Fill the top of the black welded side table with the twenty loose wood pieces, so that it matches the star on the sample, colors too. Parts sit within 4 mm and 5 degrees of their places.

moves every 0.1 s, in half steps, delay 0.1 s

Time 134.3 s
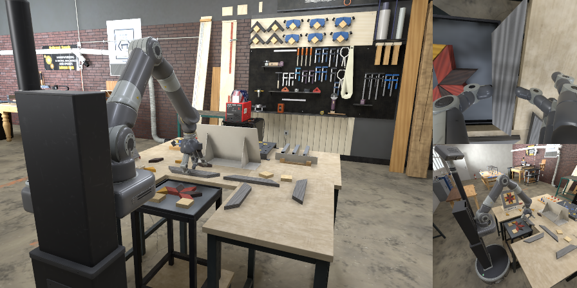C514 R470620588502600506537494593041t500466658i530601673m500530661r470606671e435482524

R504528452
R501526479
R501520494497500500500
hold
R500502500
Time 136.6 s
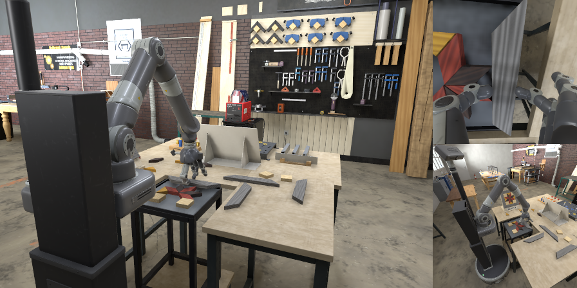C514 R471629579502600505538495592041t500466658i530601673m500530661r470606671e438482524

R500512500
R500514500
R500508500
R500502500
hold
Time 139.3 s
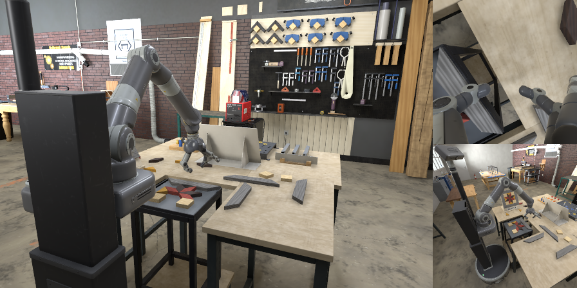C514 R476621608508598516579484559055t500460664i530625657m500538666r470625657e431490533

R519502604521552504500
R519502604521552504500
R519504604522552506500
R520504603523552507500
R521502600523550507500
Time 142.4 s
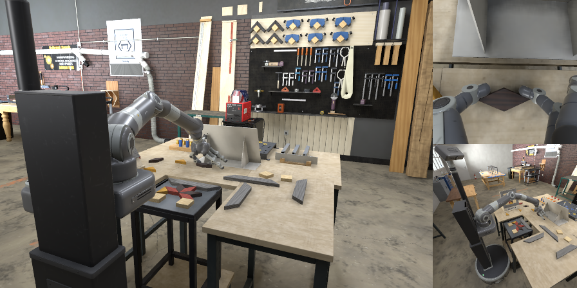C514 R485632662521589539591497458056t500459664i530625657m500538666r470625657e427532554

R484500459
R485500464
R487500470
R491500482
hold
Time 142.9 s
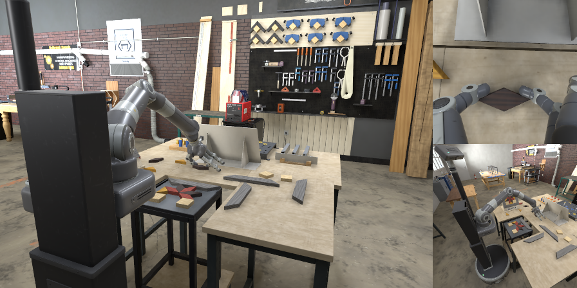C514 R480633651521589539591497458056t500459664i530625657m500538666r470625657e421521551

hold
hold
R502490503
R502478506
R502472503
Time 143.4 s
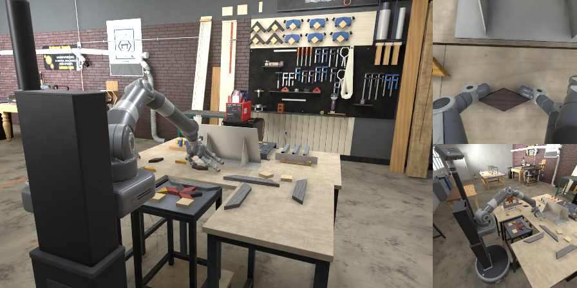C514 R480632651521590539591497458056t500459664i530625657m500538666r470625657e421520551

R499472498
R498476497
R498484497
R500494497
hold
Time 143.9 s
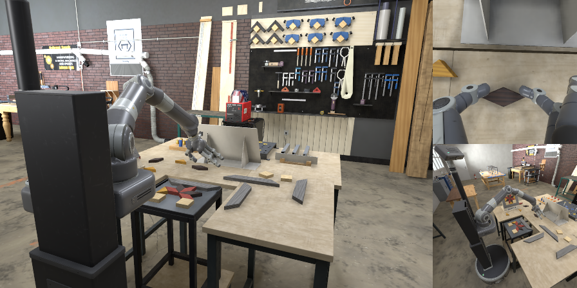C514 R480625651521590539591497458056t500459664i530625657m500538666r470625657e420516549

hold
hold
R500486500497496500500t500505494m500495494
R499474498493488498500
R499478496485474494500m500496495
R498492494478460491500t500502498m500498499
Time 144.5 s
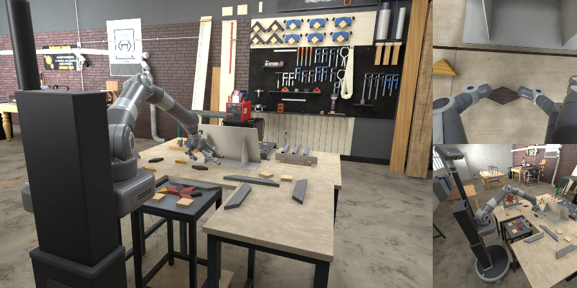C514 R480622650520590538593495463048t500463660i530625657m500534661r470625657e420515549

R498500497476452491500
R498500497474450492500t500501500m500499500
R498500494475450494500t500499503m500498499r500500501
R496502495476448495500t500502501i500496503m500493497r500495504
R498502494478448497500t500499501i500500499m500499500r500499501
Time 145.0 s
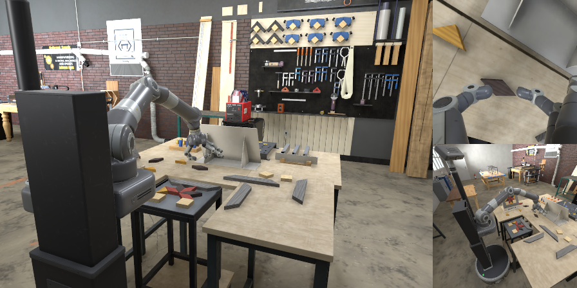C514 R479621649514596524598483509044t500465658i530625657m500532660r470625656e427518550

R498500494479448499500t500503498i500498502m500495499r500498501
R498502494480450500500t500501499i500503498m500503501r500505496
R499502496481454502500m500503501
R499504496484464502500r500503497
R498504497490472503500r500504496
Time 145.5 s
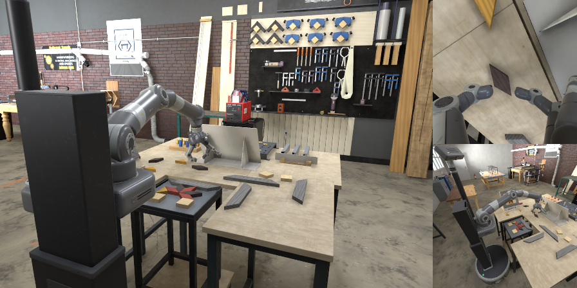C514 R478622647507599510581488558041t500466658i530625657m500530659r470621660e436527552

R499508498494482502500r500504496
R499512498496490501500r500503497
R500508500r500503497
hold
Rr500503497
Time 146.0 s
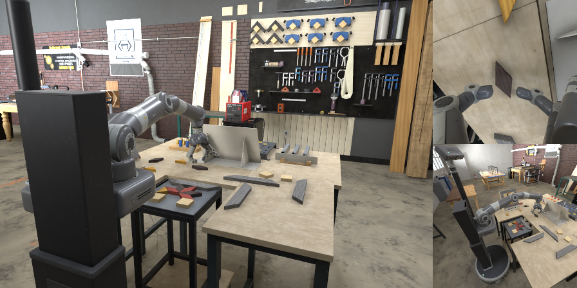C514 R478624646505600505571493571042t500466658i530625657m500531660r470619662e439534553

Rr500503497
Rr500503497
R500500500r500503497
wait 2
R500512500r500506495
R502524499r500506495
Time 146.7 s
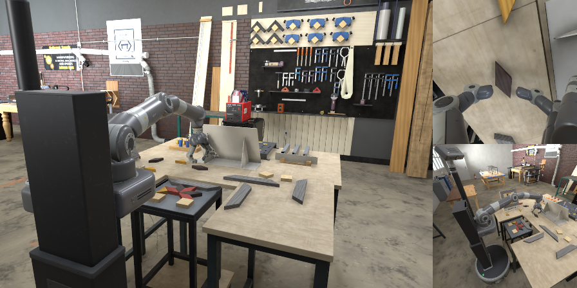C514 R478624646505600505571493570042t500466658i530625657m500531660r470616665e440534553

R502532499500498500500
R499530498r500505496
R499526498r500505496
R500518500r500505496
Rr500504496
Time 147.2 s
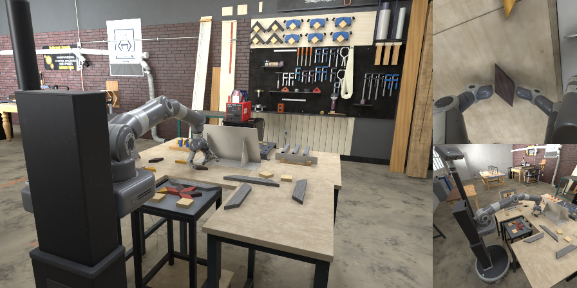C514 R478632646505600505570493571042t500466658i530625657m500531660r470622660e440538553

R500502500
Rr500503497
Rr500505496
hold
Rr500502498
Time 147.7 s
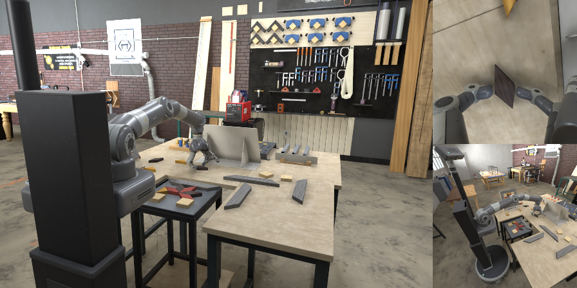C514 R478633646505600505570493571042t500466658i530625657m500531660r470624658e440538554

Rt500505500m500496500
Rt500506500m500495500
Rm500495500
R502498499t500504500m500495500
Rt500499500i500499501m500498499r500499501
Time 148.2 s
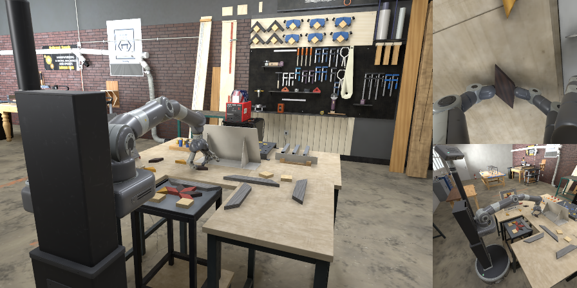C514 R478632646505600505570493571034t500470658i530625657m500528660r470625657e440538554

Rt500500499i500496503m500498499r500494505
R500500500t500501499i500495505m500497499r500493506
R500496500i500495504r500493506
R500494500i500493506r500494505
R500490500t500502500m500497499
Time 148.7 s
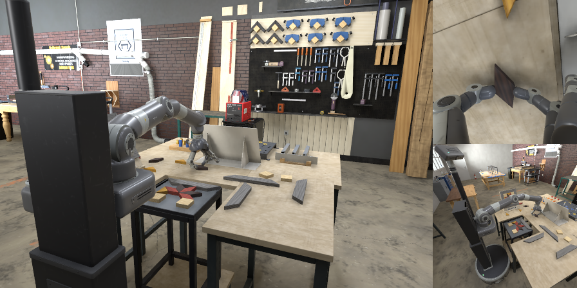C514 R478632646505600505570493571033t500470658i530619662m500526660r470617663e440538553

R500484500i500496503r500498501
R499474498i500500499
R499466498r500499500
R500462500r500497502
R500460500
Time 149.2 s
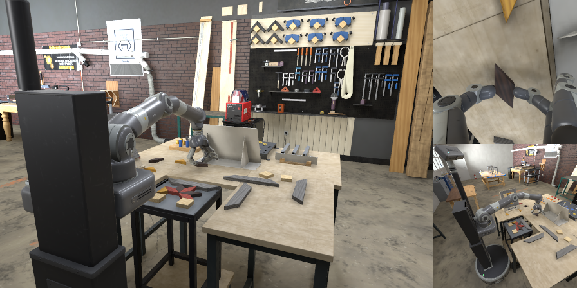C514 R478625646505600505570493571032t500470658i530611668m500526660r470613666e439534553

R500466500
R499478498498500501500
R500490500
hold
hold
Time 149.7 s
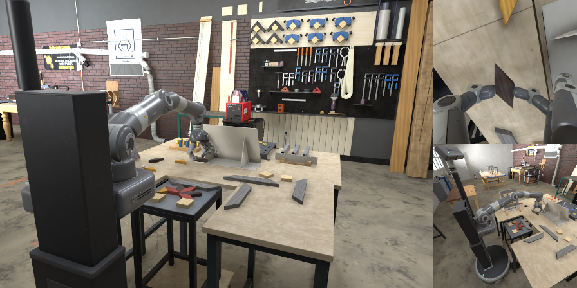C514 R478619646505600505570494571032t500470658i530611668m500526660r470611668e440531552

R498498481500492500500
R495498461500480500500i500506495
R489496443500470500500i500507495r500501499
R486500433497466500500r500502499
R485500424497462500500i500506495r500502498e482418466
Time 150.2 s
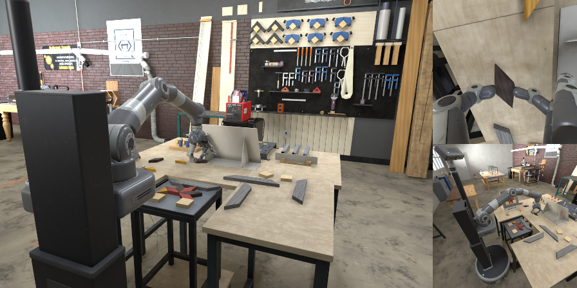C514 R476619636504600505557493582032t500470658i530613667m500526660r470611667e436518549

R484500409496454501500i500504497m500498499r500502499e486416458
R482498401496450501500r500502499
R485500398496450501500i500499500
R484500399496448501500i500500499
R482500398496448501500i500499500r500502498
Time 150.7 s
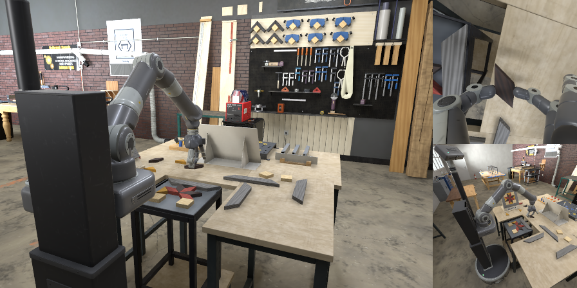C514 R472619610502600505514495599032t500471658i530617664m500526660r470615665e434495536

R482500398497450500500i500498501
R484500399497450500500
R485500401496450501500r500499500
R483500402497450502500
R484500399497450502500
